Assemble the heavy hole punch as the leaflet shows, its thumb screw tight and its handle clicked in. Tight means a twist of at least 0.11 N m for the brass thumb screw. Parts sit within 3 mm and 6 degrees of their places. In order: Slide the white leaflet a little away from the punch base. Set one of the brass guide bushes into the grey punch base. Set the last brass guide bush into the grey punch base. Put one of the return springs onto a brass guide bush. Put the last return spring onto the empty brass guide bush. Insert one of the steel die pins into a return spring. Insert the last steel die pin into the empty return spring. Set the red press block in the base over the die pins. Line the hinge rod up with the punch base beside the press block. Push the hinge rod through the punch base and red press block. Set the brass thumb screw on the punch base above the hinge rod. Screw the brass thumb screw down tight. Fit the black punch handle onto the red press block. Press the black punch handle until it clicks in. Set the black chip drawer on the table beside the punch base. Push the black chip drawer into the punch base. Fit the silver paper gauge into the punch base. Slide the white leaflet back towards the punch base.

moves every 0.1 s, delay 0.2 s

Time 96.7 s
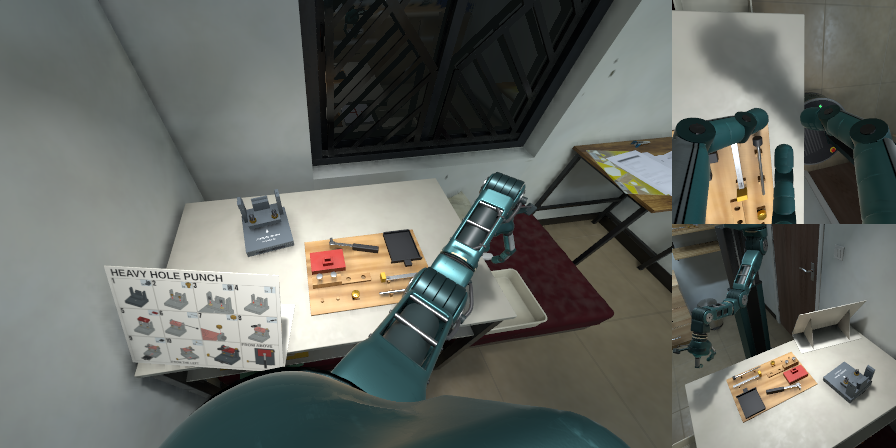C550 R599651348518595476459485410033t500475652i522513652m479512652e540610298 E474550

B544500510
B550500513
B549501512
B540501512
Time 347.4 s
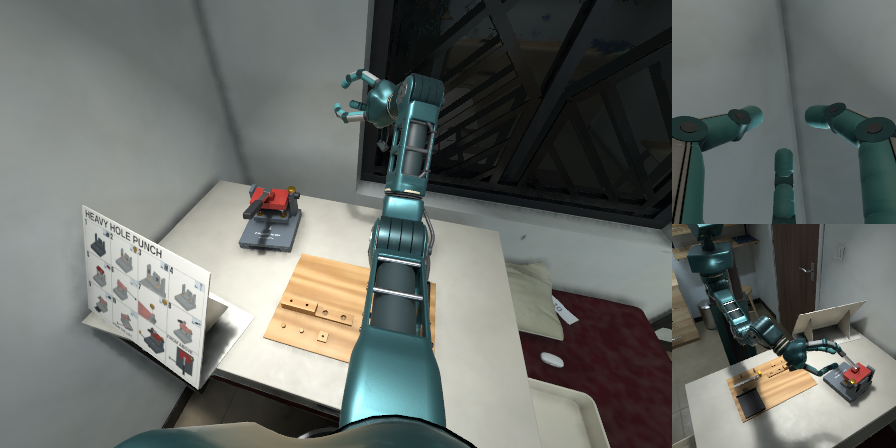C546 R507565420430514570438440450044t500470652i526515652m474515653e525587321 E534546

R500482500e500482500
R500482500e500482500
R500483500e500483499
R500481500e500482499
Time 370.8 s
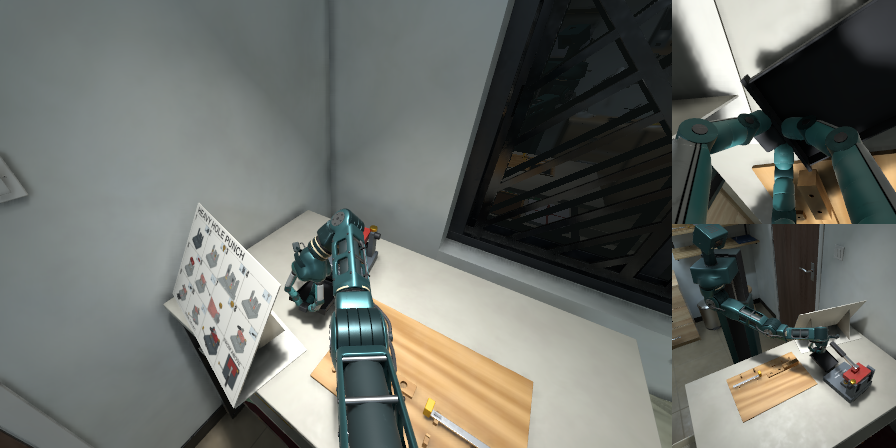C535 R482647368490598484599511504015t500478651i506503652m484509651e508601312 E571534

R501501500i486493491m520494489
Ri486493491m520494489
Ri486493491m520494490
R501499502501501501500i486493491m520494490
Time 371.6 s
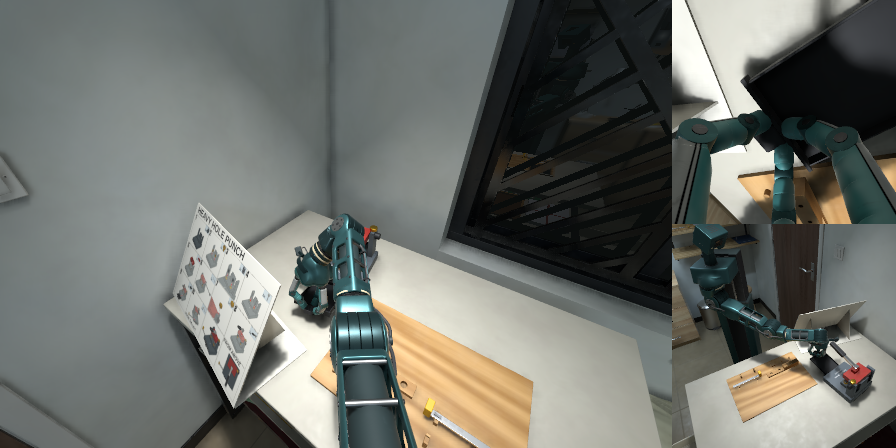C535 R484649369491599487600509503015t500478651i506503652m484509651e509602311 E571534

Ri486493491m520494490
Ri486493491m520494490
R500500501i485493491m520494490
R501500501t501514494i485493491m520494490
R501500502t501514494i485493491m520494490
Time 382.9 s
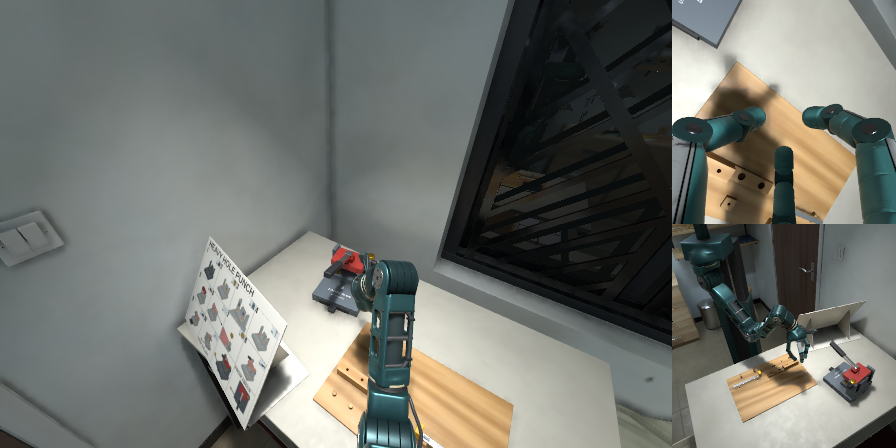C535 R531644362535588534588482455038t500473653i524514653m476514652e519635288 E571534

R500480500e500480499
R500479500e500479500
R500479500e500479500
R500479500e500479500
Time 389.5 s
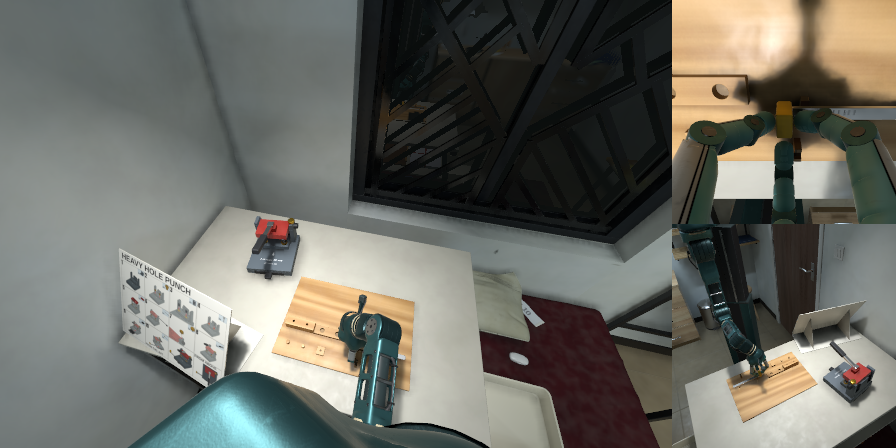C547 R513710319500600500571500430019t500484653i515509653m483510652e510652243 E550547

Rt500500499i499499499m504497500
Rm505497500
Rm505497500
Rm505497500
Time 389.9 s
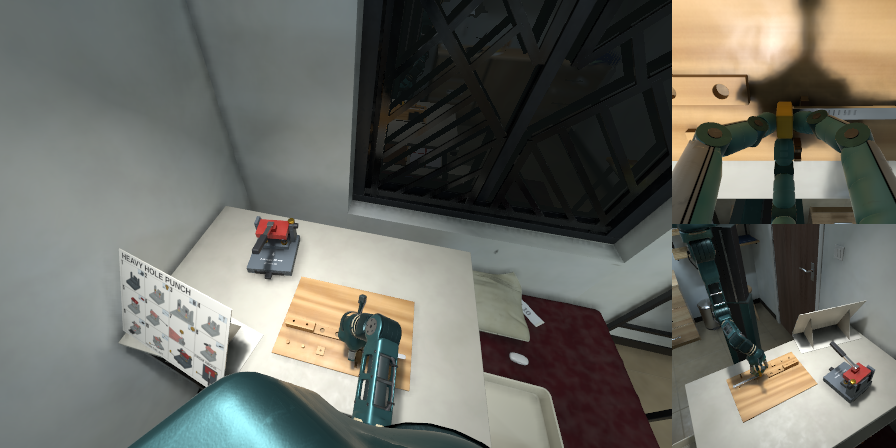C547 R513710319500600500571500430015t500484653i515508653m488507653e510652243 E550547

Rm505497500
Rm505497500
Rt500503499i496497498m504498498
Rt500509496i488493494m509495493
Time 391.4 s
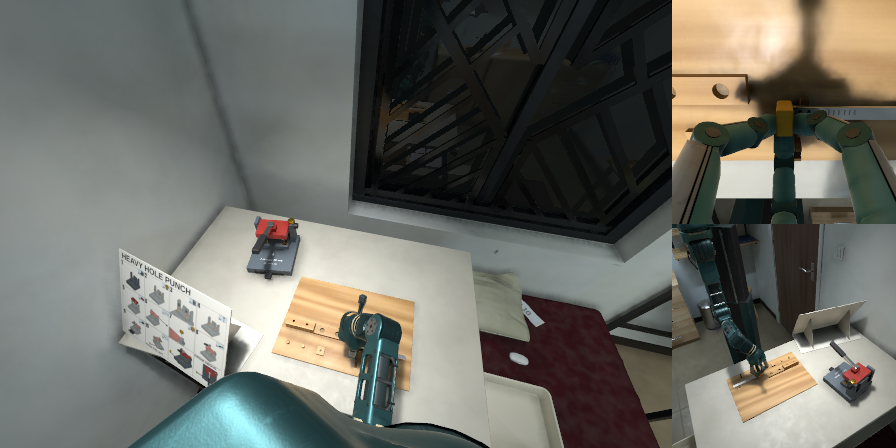C547 R513709319500600500571500430006t500486652i513507652m496503651e510652243 E550547

R528462511509502495500i480486486
R532461512510503494500i480486487
R532460513510503493500i480486486
R531459513511503493500i480486486
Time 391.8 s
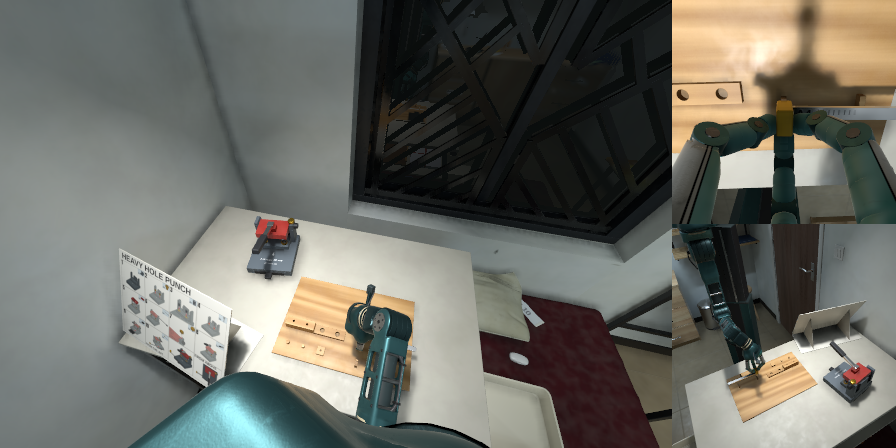C547 R522694323506599510569503428006t500486652i513507652m496503651e511652244 E550547

R531460512511503493500i480486486m515491489
R531460512510503493500i480486486
R532460513510503493500i480485486
R532460513510502493500t501516491i480485486
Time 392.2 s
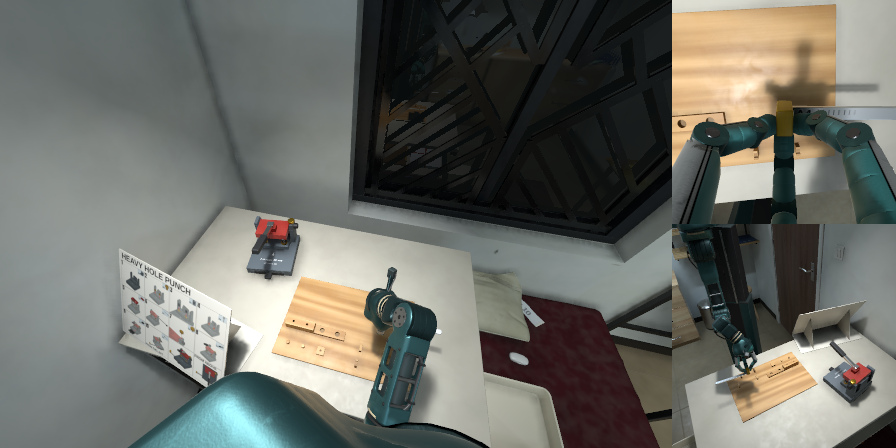C547 R536676328516595525566508426006t500486652i513507652m496503651e514652248 E550547

R531460513511502493500t501516491i480485486
R531461512511503494500t501516491i480485486
R531461512510503494500t501516491i481485486
R530461512510503493500t501516491i481485486
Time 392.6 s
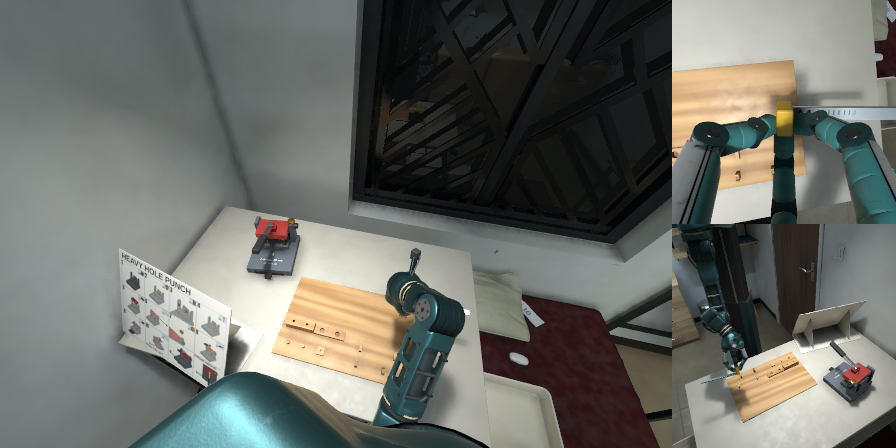C547 R549659334527588539565514425006t500486651i513507652m495503651e519650254 E550547

R527466511509503494500t501516491i481485486
R522473508508502495500t501516491i481484486m515491490
R514482505505501497500t501516491i481484486
R506492502t501516491i481484486
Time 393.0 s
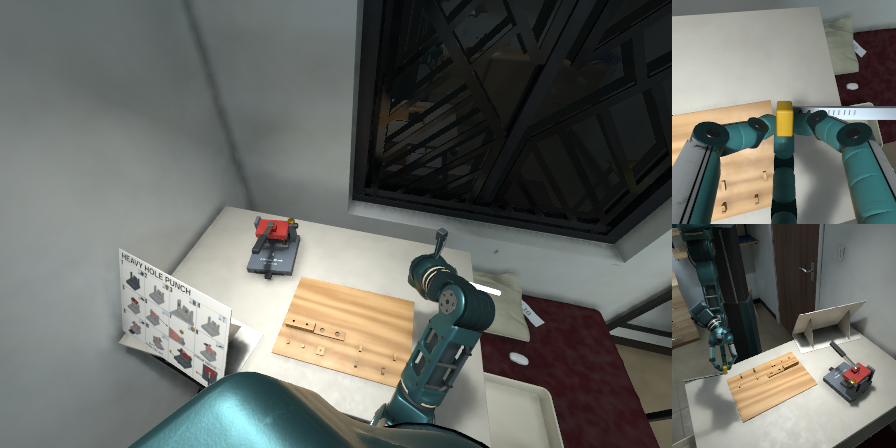C547 R562643339535580549563519424006t500486651i513507652m496503651e526648260 E550547

Rt501516491i481484486
Rt501516491i481484486
Rt501516491i481484486
Rt501516491i481484486m514492490
Rt501516491i481484486
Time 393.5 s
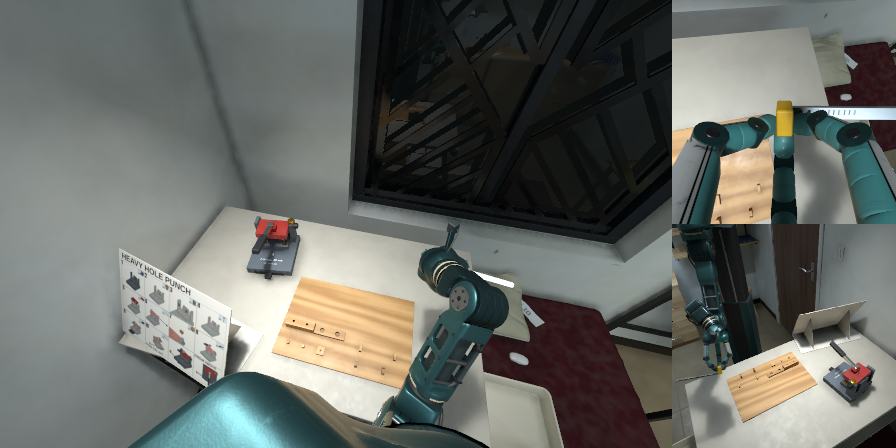C547 R565640340537577551563520425006t500486651i513507652m495503651e527647261 E550547

Rt501516491i481483486 B498500496
Rt501517491i481483485 B494500489
Rt501517491i481483486 B489500481
Rt501517491i481483486 B485500473
Rt501517490i481483485 B481501466
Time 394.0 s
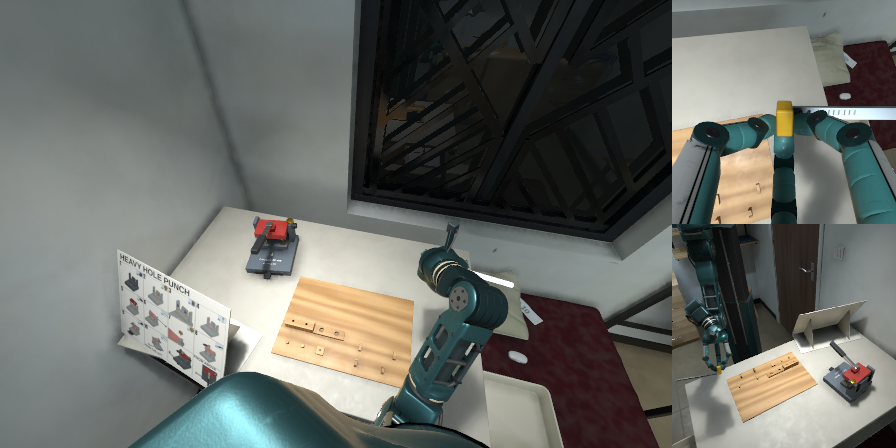C547 R564640340537578551563520425006t500486652i513507652m495503651e526647260 E550547

R500499498t501517490i481483485 B477501458
Rt501517491i481483485m513492491 B473501452
Rt501517491i481483485 B470501446
Rt501517491i480483485 B466502439
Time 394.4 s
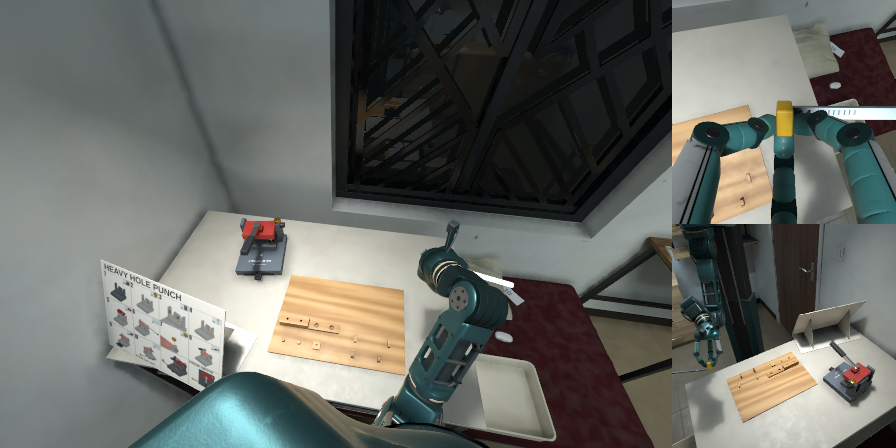C547 R565640340537577551563520425006t500486651i513507652m495503651e526647259 E550547

R499499499t501517490i480483485 B463502434
Rt501517490i481483485 B460503430
Rt501517490i480483485 B459503426
Rt501517491i480482485 B457503423
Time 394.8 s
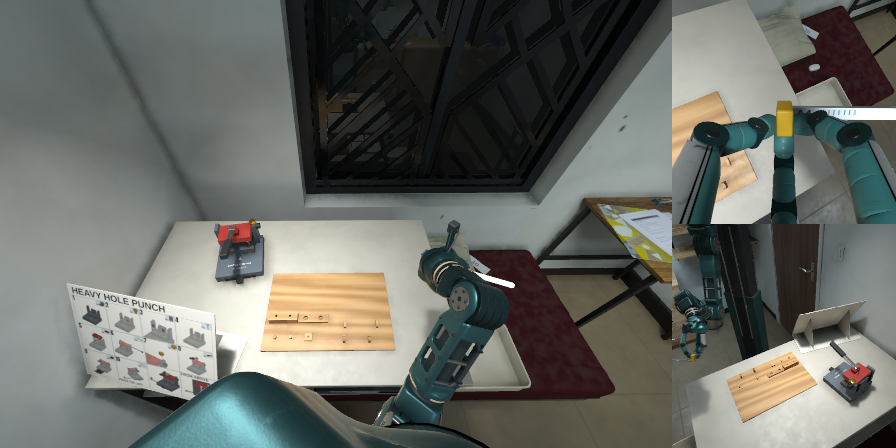C547 R565640340537578551563520425006t500486651i513507652m495503651e526647259 E550547

R500500500500501499500t501516491i480482485m513493492 B455503420
Rt501516491i481482485 B453504417
Rt501517491i481482485 B452504415
Rt501517491i480482485 B452504416
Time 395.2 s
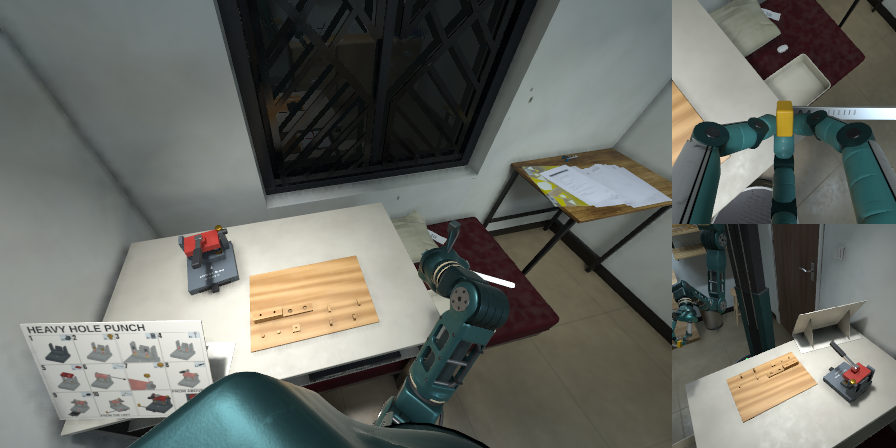C547 R565640340538577551562519424006t500486651i513507652m495503651e525647258 E550547

Rt501517491i480482485m512493492 B452504416
Rt501517491i480482485 B453504416
R500500502500500500500t501517491i481482485 B453504417
R499500501t501517490i481482485 B455504420
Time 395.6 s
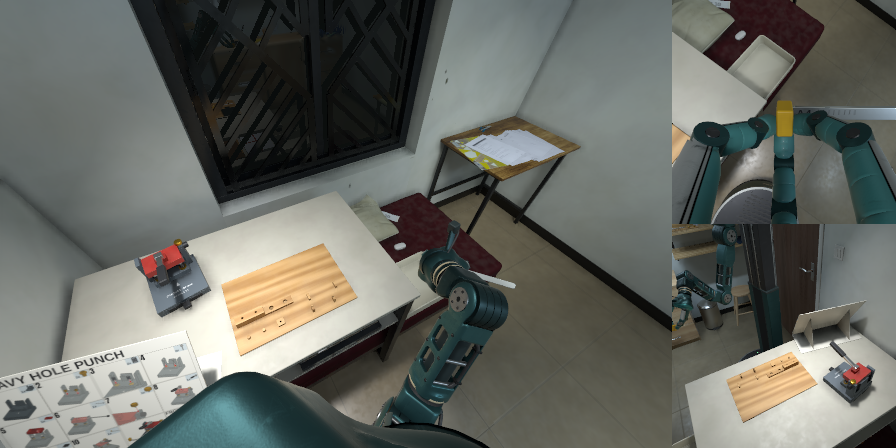C547 R565640340538577551562519424006t500486652i513507652m495503651e526647259 E550547

Rt501517490i480482484 B456504423
Rt501517490i480482484 B458504427
Rt501517491i481482485 B460503431
Rt501517491i481482485 B463503436
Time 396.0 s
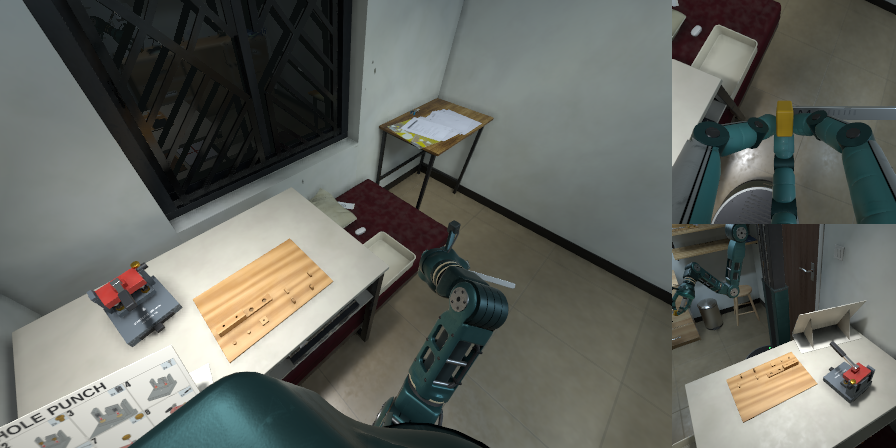C547 R565640340538577551562520424006t500486651i513507652m495503651e526647259 E550547

Rt501517491i481482485 B467503442
Rt501517491i481482485m511494493 B470502447
Rt501517490i481481484 B473502454
R500500502t501517490i481481484 B477502460
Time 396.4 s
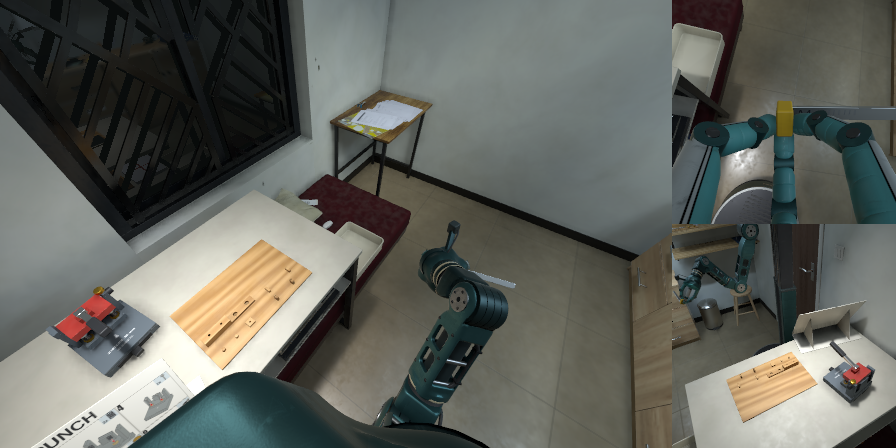C547 R565640340538577551562520424006t500486652i513507652m495503651e526647260 E550547

Rt501517490i481481484 B481502467
Rt501517491i481482485 B485501475
R500501501t501517491i482482485 B490501482
Rt501517491i482482485 B494501488
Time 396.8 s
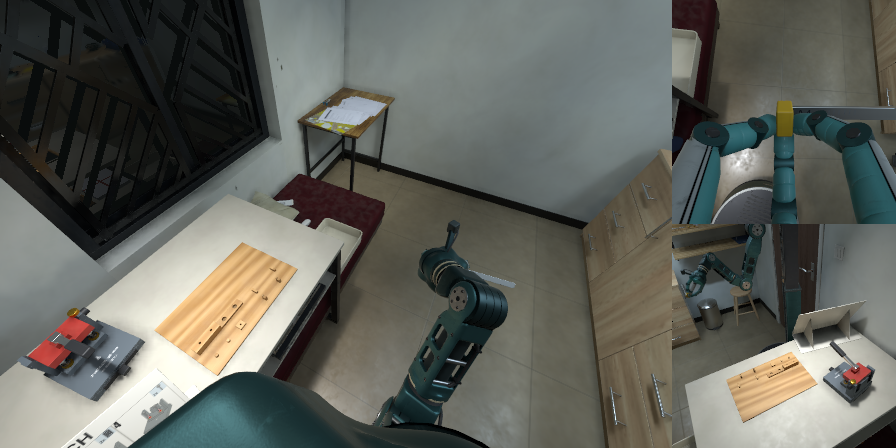C547 R565640340538577551562520424006t500486651i513507652m495503651e527647261 E550547

Rt501517490i481481484 B498501495
Rt502517490i481481484 B500501501
R500500501t502517491i481481485 B501501507
Rt502517490i482481485m510494493 B500501513
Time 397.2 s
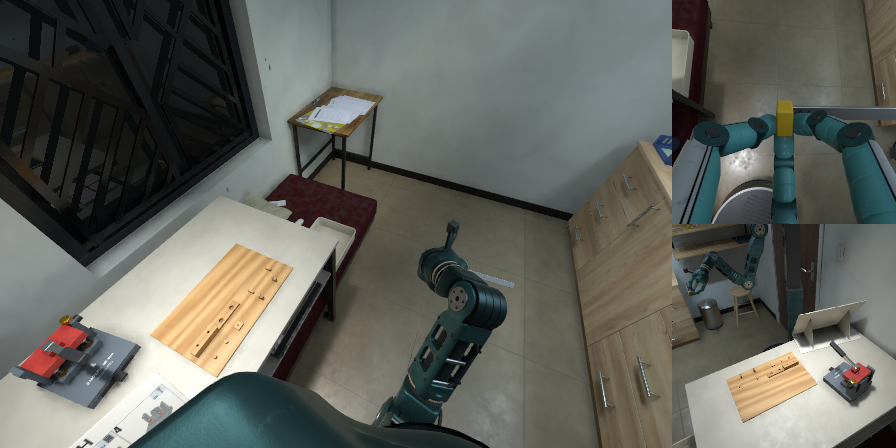C547 R565640340538577551562519424006t500486651i513507652m495503651e526647261 E550547

Rt502517490i482481485 B500501519
Rt502517491i482481485m510494494 B500501526
R499500500500499500500t502517491i482481485 B500501532
Rt502517490i482481485 B500501537
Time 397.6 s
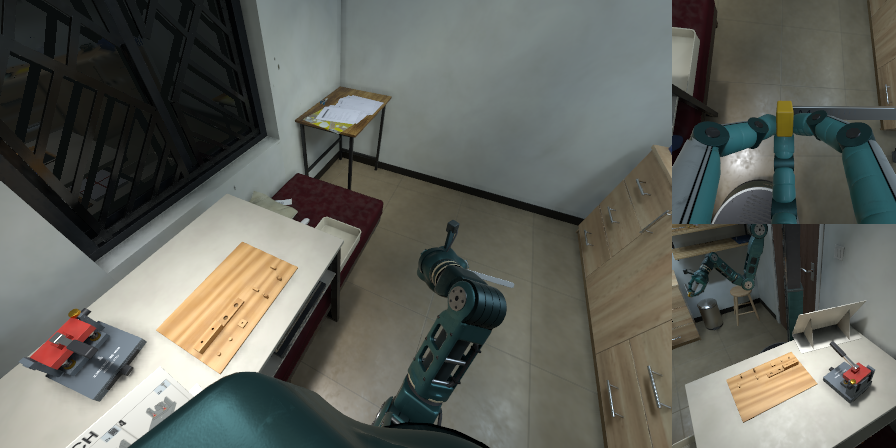C547 R565640340538577551562519424006t500486651i513507652m495503651e526647262 E550547

Rt502516491i483482486m509495495 B500501542
Rt501512494i487485490m504498498 B500501547
R499499500t501512494i487485490 B499501553
Rt501513493i486485489 B499501557
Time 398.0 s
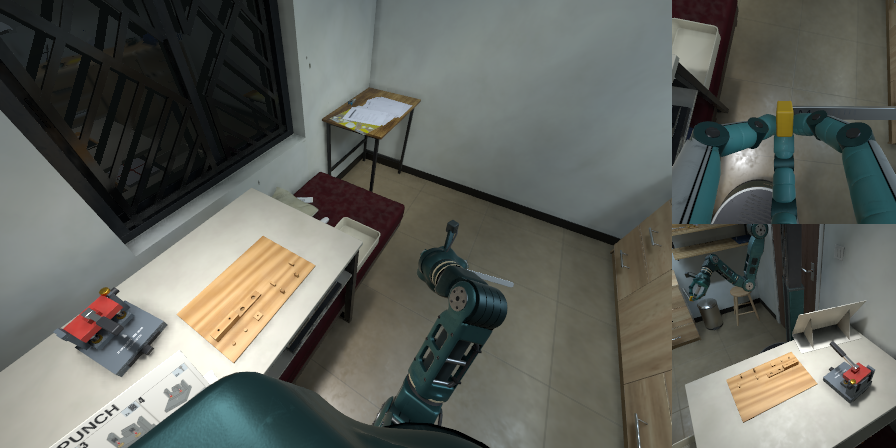C547 R564640340537577551563520425006t500486651i513507652m495503651e526647262 E550547

Rt501514493i486485489m505497497 B500501562
Rt501514493i486485489 B500501566
Rt501514493i486485489 B499501568
R500500501t501514492i486485489 B499501572
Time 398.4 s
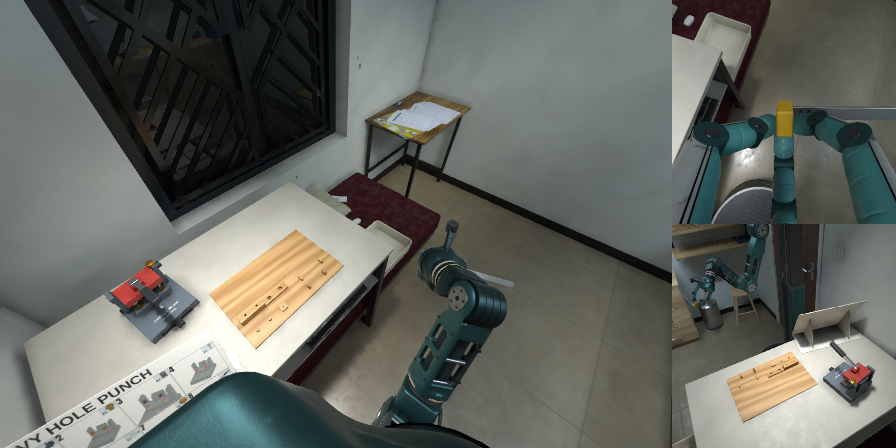C547 R564640340537577551563519425007t500486652i513507652m495503652e526647262 E550547

R499500500t501514492i486485489 B499501576
Rt501514492i486485489 B499501579
Rt501513493i486485489 B499501580
Rt501513493i486485489 B499501583
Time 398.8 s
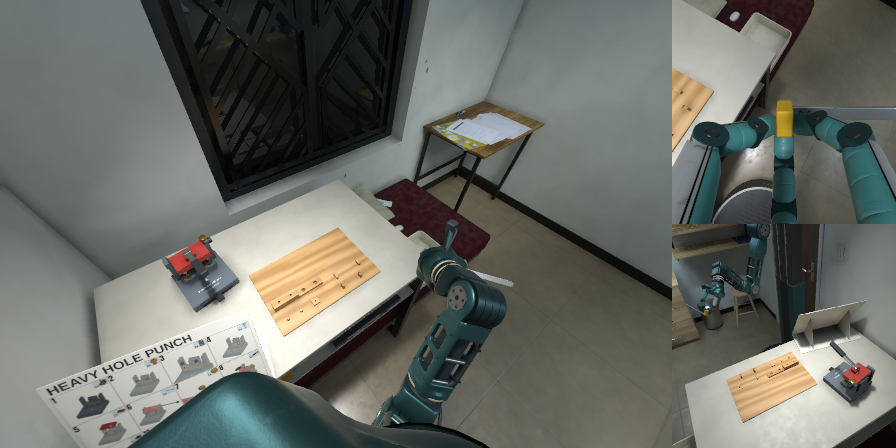C547 R564640340537577551563519425007t500486651i513507652m495503652e525647262 E550547

Rt501514493i486485489 B499501585
Rt501514493i486485489 B499502587
Rt501514493i486485489 B499502588
Rt501514492i486485489 B499502588
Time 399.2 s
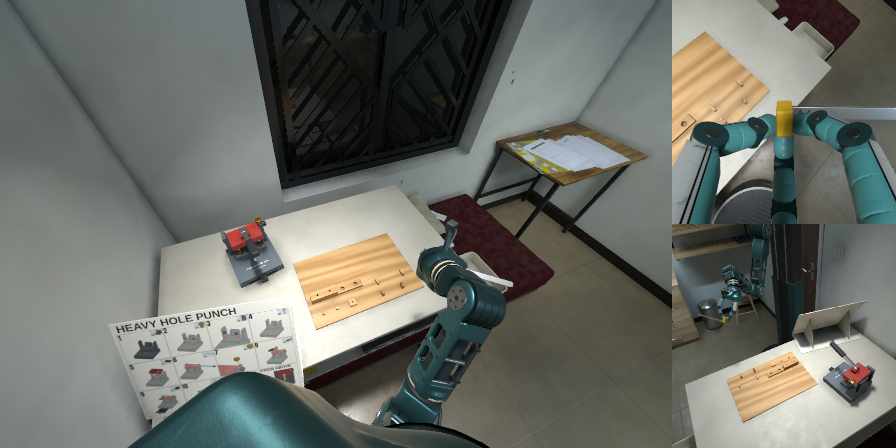C547 R564640340537577551563519425007t500486652i513507652m495503652e525647262 E550547

Rt501514492i486485489 B499502588
Rt501514492i486485489 B499502588
Rt501514493i486485489 B499502588
Rt501513493i486485489 B499502588
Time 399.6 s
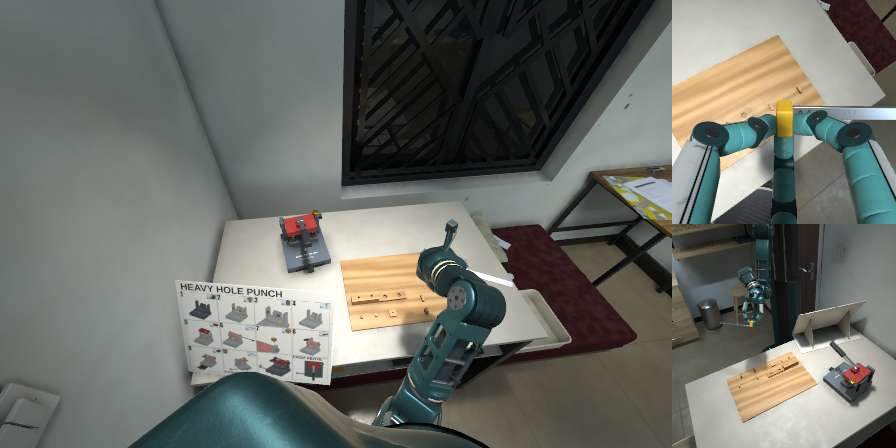C547 R564640340537577551563519425007t500486651i513507652m495503652e525647262 E550547

Rt501513493i486485489 B499502586
Rt501514493i486485489 B499502584
Rt501514493i486485489 B499502581
Rt501514493i486485489 B499502579
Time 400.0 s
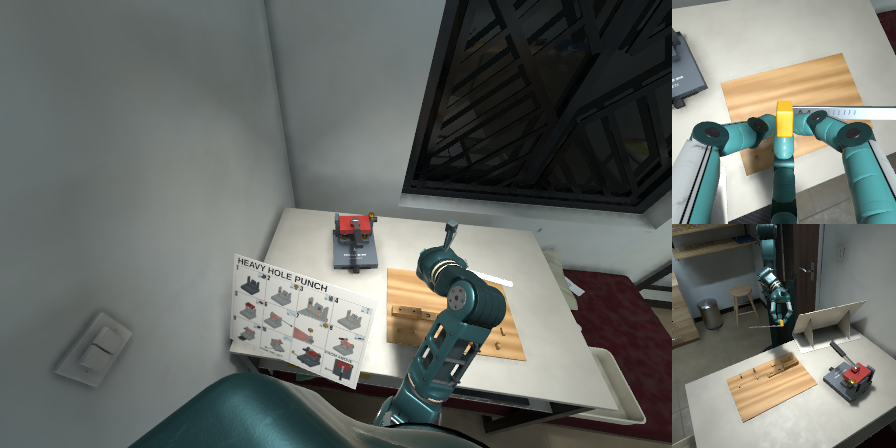C547 R564640340537577551563519425007t500486651i513507652m495503652e525647262 E550547

Rt501514492i486485489 B499502577
Rt501514492i486485489 B499502573
Rt501514492i486485489 B498502569
Rt501514493i486485489 B498502566
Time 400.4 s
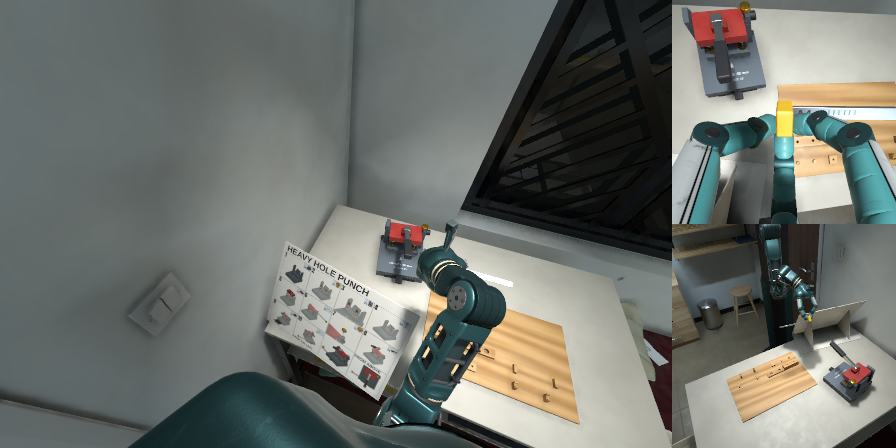C547 R564640340538577551563519425007t500486651i513507652m495503652e525647262 E550547

Rt501513493i486485489 B498502562
Rt501513493i486485489 B498502559
Rt501514493i486485489 B498503553
Rt501514493i486485489 B498503549
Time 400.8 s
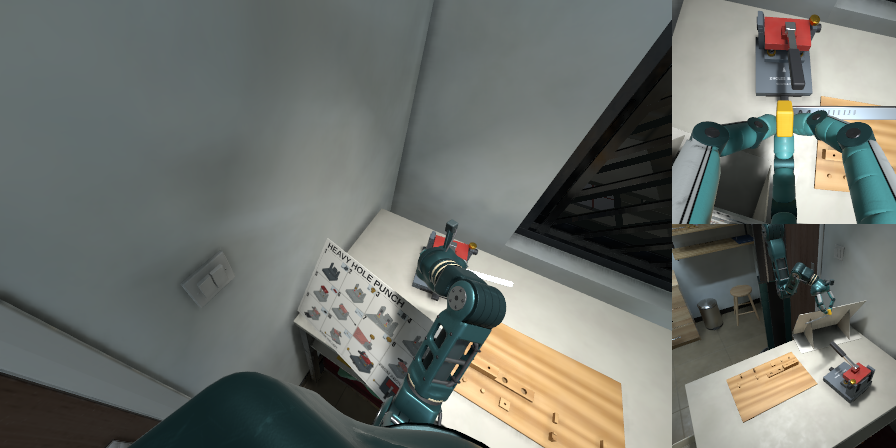C547 R564640340538577551563519425007t500486651i513507652m495503652e526647262 E550547

Rt501514493i486485489 B498503544
R501500499t501514493i486485489 B498503539
Rt501514492i486485489 B498503534
Rt501514492i486485489 B499503528
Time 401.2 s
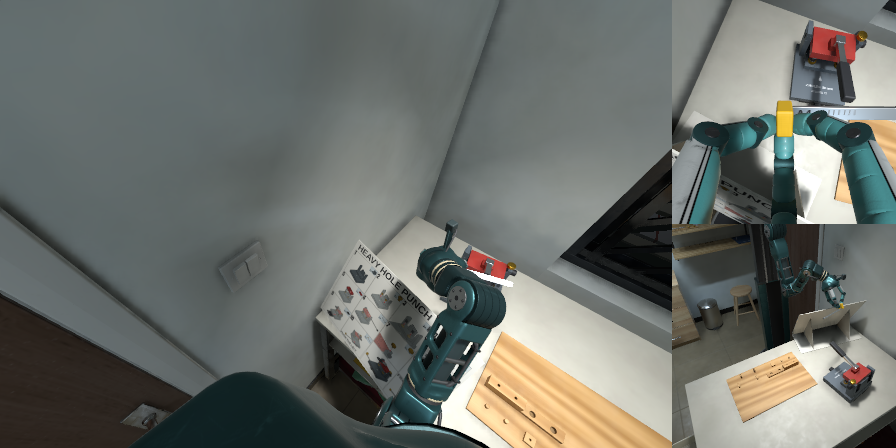C547 R564640340537577551563519425007t500486652i513507652m495503652e526647261 E550547

Rt501514492i486485489 B499503523
Rt501514493i486485489 B499503516
R501500500t501514493i486485489 B499503510
Rt501514493i486485489m504497498
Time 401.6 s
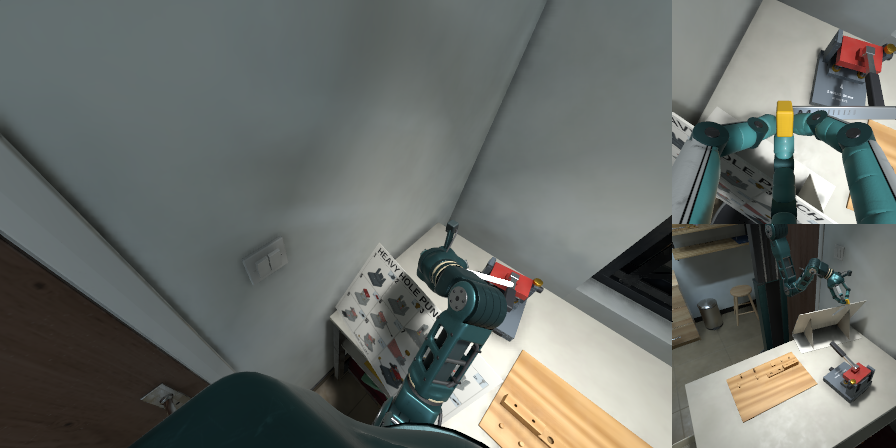C547 R564640340538577551563519425007t500486651i513507652m495503652e526647261 E550547

Rt501514493i486485489 B507503501
Rt501514493i486485489 B521503500
Rt501514492i486485489 B537503494
Rt501514492i486485489 B547502485
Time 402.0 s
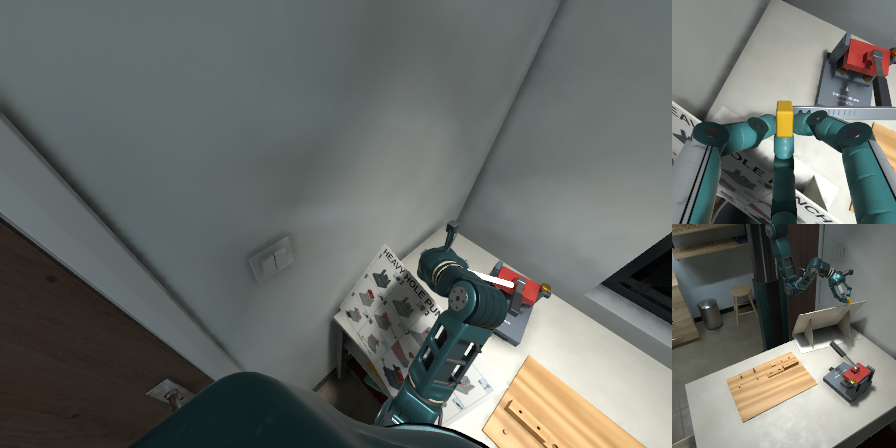C547 R565640341538577552563520425007t500486652i513507652m494503652e529647264 E550547

Rt501514492i486485489 B549501484
Rt501514493i486485489 B543500484
Rt501514493i486485489m505497497 B531500486
R495496495t501513493i486485489
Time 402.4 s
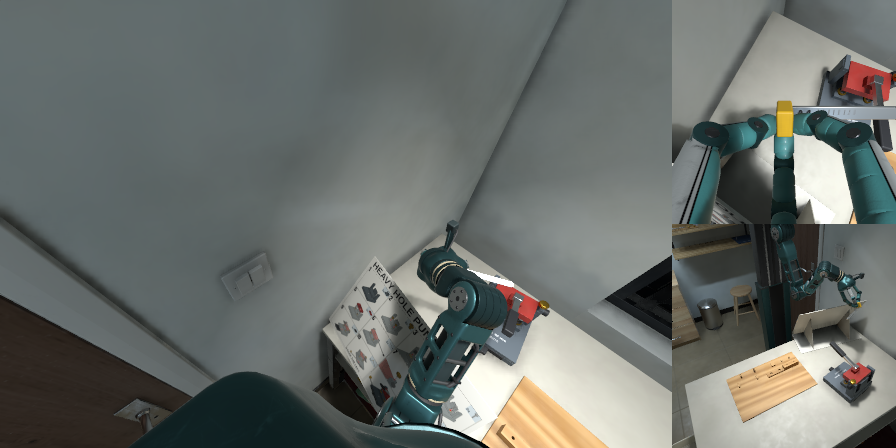C547 R564641340537577551563519425007t500486651i513507652m494503652e527647261 E550547

Rt501514493i486485489
Rt501514493i486485490
Rt501514493i486485490
Rt501514492i486485489
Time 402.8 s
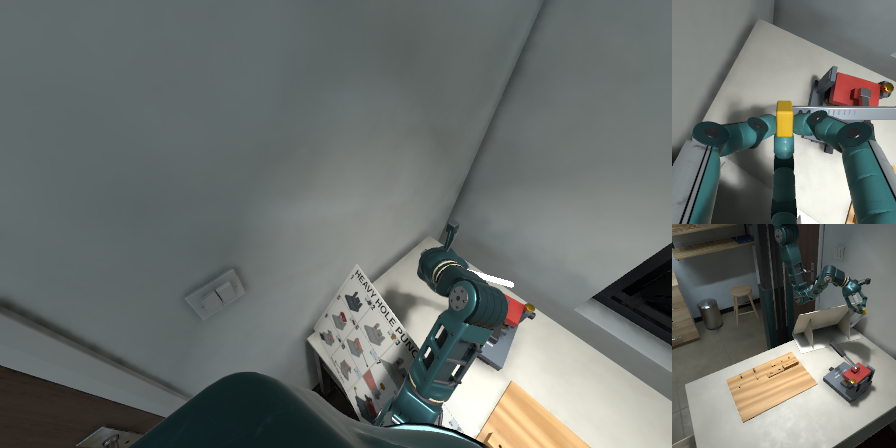C547 R565640340537577551563520425007t500486652i513507652m495503652e527647261 E550547

Rt501514493i486485489
Rt501514493i486485489
Rt501514493i486485489
Rt501514493i486485489m504497498
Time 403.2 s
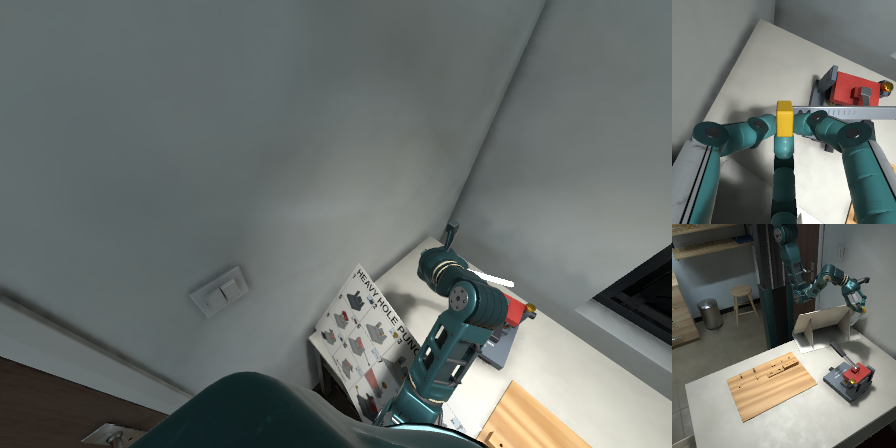C547 R564640340537577551563519425007t500486652i513507652m495503652e526647260 E550547

Rt501514493i486485489
Rt501514493i486485489
Rt501514492i486485489 E492501
Rt501514492i486485489 E469502
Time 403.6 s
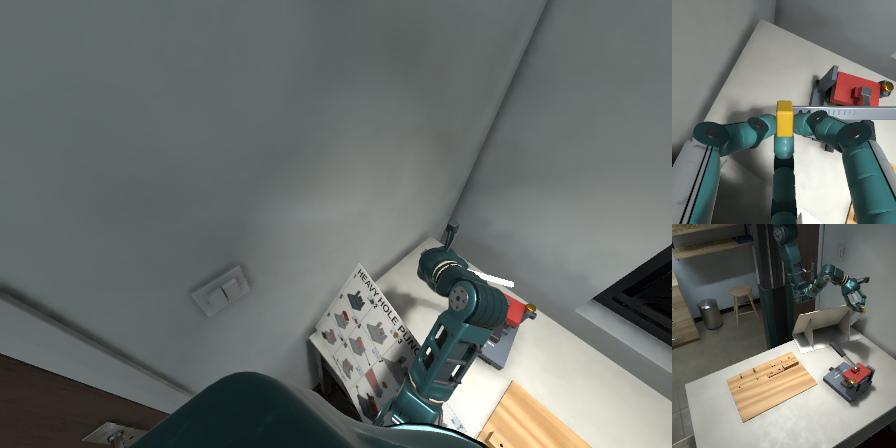C547 R565640340538577551563520425007t500486652i513507652m494503652e527647262 E550547

Rt501514492i486485489 E435504
Rt501514493i486485489 E402506
Rt501513493i486485489 E380508
Rt501513493i486485489 E374508
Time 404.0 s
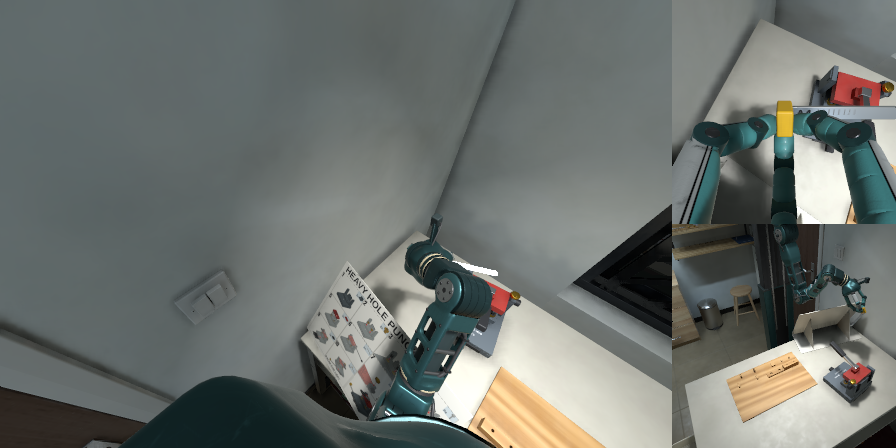C548 R547640349529577557574519435007t500486651i513507652m494503652e521647265 E541548

Rt501514493i486485489 E385508
Rt501514493i486485489 E412506
Rt501514493i486485489 E447504
Rt501514492i486485489
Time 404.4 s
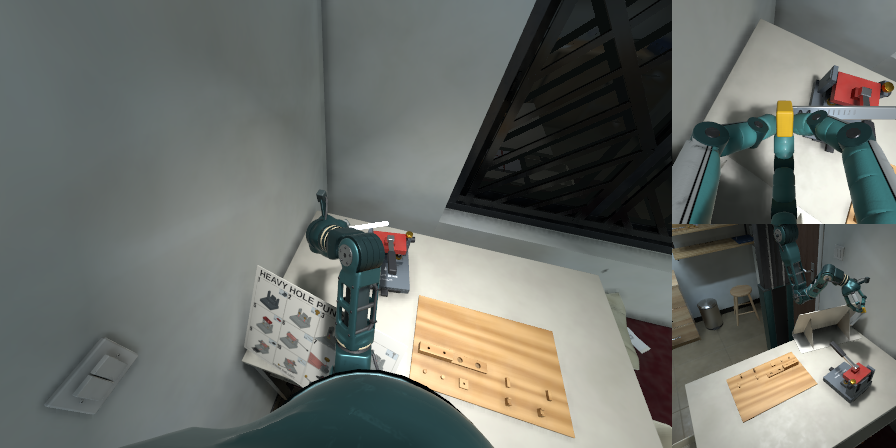C550 R482639357498577563596519480007t500486652i513507652m494503652e501646272 E512550

Rt501514492i486485489
Rt501514492i486485489
Rt501514493i486485489
Rt501513493i486485489
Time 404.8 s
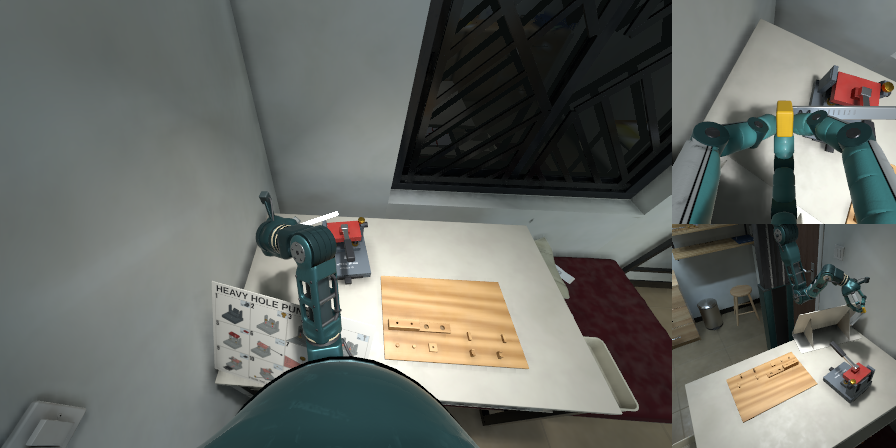C550 R466639354489577563598519492007t500486651i513507652m494503652e495646272 E504550

Rt501513493i486485489
R499503501499500500500t501514493i486485489
R495512504495501501500t501514493i486485489
R491523508490503502500t501514493i486485489
R487532511487504503500t501514493i486485489
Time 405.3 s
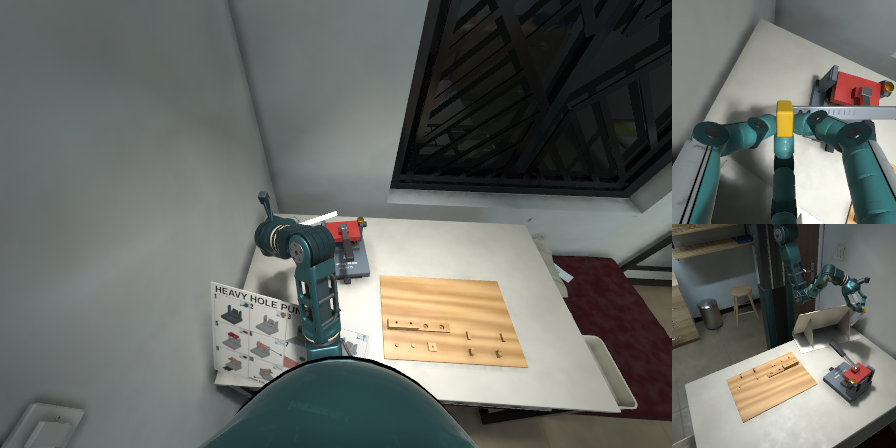C550 R465640355489578562598520492007t500486652i513507652m494503652e495646273 E504550

R484538512485504504500t501514493i485484489m505497497
R480541511484504503500t501516491i483483487m508496495
R478542510484505502500t501517490i482482485m510494493
R477543509485505501500t501518489i480481484m511494493
